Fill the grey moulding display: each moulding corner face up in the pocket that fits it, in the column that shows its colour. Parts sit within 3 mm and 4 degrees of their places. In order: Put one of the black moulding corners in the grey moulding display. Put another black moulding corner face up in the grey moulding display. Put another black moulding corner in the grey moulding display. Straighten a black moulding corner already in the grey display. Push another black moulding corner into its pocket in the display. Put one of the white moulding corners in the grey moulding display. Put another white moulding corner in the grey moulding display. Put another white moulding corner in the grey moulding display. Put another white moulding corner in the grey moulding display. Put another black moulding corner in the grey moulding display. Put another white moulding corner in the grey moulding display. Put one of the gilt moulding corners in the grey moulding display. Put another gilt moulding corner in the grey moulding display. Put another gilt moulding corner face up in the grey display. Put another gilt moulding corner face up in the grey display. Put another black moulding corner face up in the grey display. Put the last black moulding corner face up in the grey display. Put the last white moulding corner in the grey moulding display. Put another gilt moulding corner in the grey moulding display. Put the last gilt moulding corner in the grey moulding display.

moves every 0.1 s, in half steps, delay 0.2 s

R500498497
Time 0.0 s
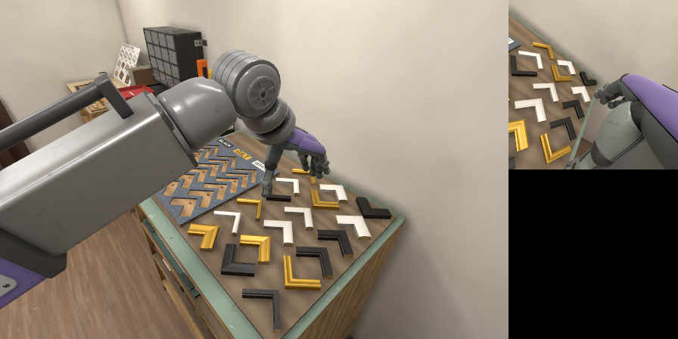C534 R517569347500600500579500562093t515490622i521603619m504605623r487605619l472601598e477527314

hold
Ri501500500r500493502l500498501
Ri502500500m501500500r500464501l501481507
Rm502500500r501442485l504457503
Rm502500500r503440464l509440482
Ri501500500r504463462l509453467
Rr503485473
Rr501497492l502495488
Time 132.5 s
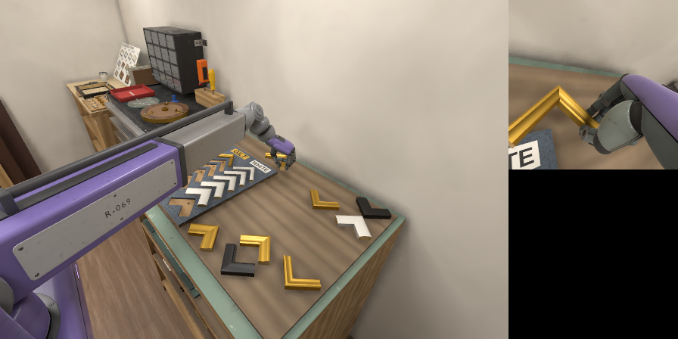C534 R523625445503600500600497496013t517536622i521564623m504562624r492532578l481533570e482574420

R379498523499494502500
R381498524499494502500
R379500523502492501500
R387504521502494501500
R403510517500494503500
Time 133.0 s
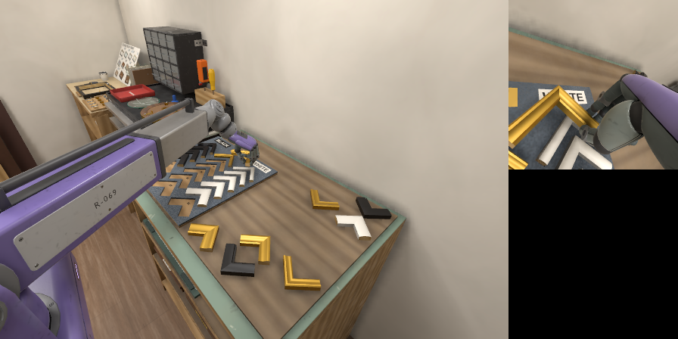C534 R490625451502600500600498502013t517536622i521565623m504562624r492532578l481533570e454573423

R428518513
R457524506
R481516503
R494504501500498500500
hold
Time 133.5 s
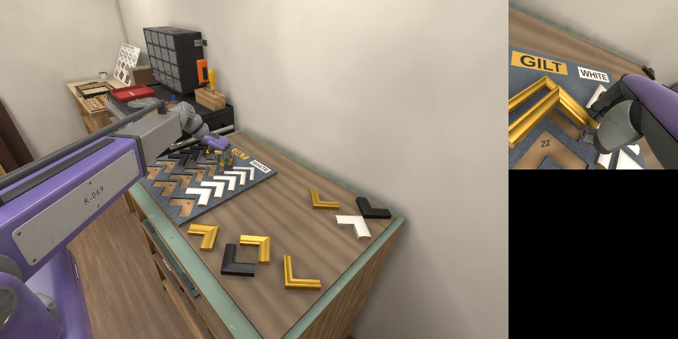C534 R467629456502600500600498506013t517536622i521565623m504562624r492532578l481533570e435577425

hold
R500504497500500497500
R500508497499498494500
R498510499497498493500
R498512499497498493500
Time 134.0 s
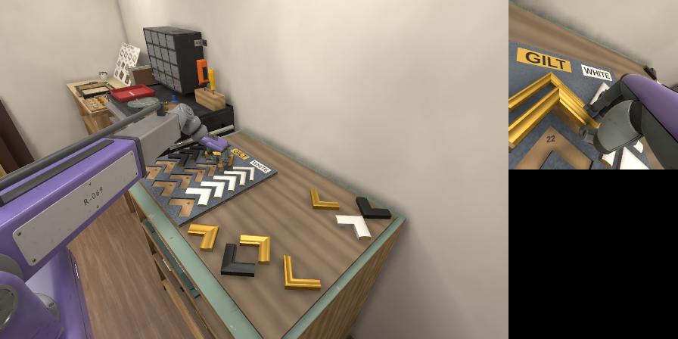C534 R466631456503600500600497507013t517536622i521565623m504562624r492532578l481533570e434578425

R500512497499500494500
R502512497
R501508498
R501506498
hold
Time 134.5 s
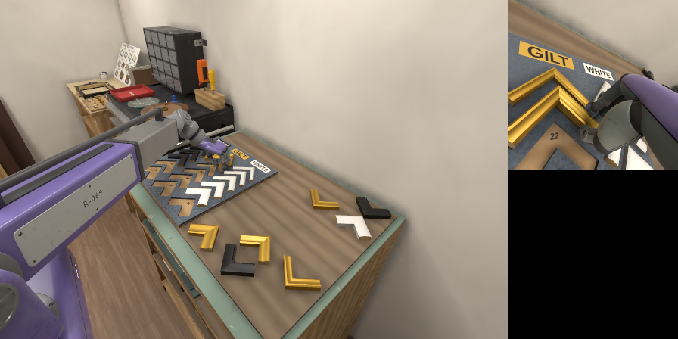C534 R466634456508600498599492508013t517536622i521565623m504562624r492532578l481533570e432582426

hold
Rt496501500
Rt496501499
Ri500494499m500494498
Rt499503499i500499500m500499500
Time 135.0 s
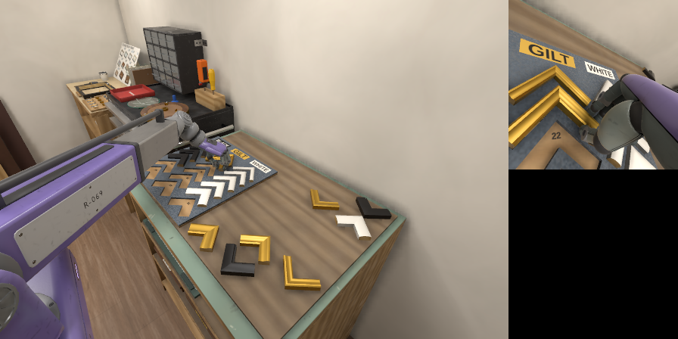C534 R466635456508600498599492508013t517535623i521564623m504562624r492532578l481533570e432583426

R500502497t501503499i500503500m500502500
Rm500503500
Rt501501500i500502500
Ri500502500m500502500
Rt501498500i500503500m500503500
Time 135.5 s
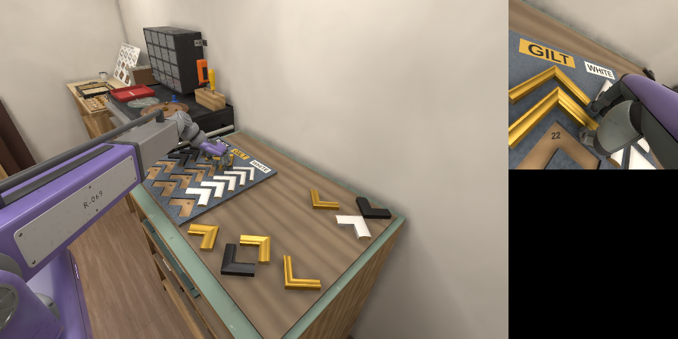C534 R466635456508600498599492508016t517533622i521565623m504563624r492532578l481533570e432583426

Rt500494500i500504500m500504500
Rt499493499i501503500m501502499
R501496498i502501500
R500486497t498490500i502504500m502503499
R501472496t499494500
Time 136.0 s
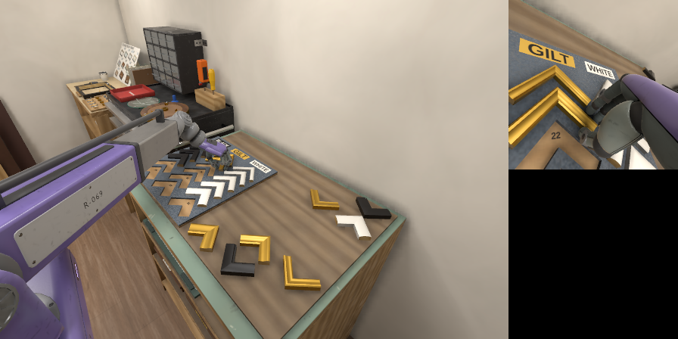C534 R466635456508600498599492508022t517531622i521570623m504567624r492532578l481533570e432583426

R502458494t499498500i501502500m501503500
R509456480500506500500i500499500
R528468449500520500500i500497500
R550480418503534500500t500501500
R561488399503540500500
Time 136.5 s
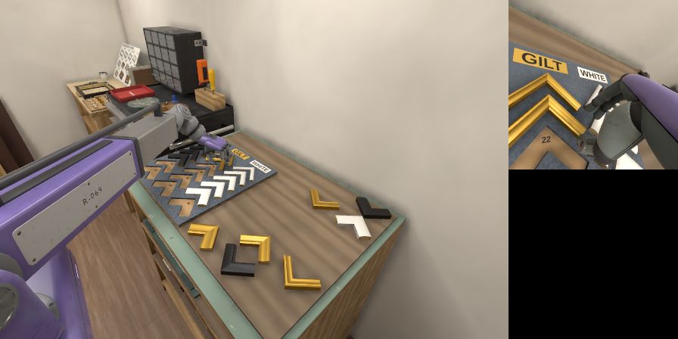C534 R467628454508600498599492507033t515523622i524573623m506570623r492532578l481533570e432577425

R563494388500544500500
R563496385500546500500
R565498387500546500500
R566500385500546500500
R567500383500546500500
